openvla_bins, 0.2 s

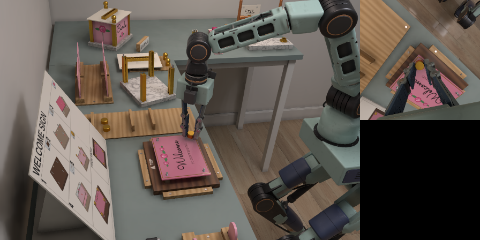R 35 34 1174, -6 82 57, 93 25 -27, 24. Base. Camera 761, 6 -82 -57

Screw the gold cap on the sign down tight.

128 128 127 123 203 181 24 128 128 128
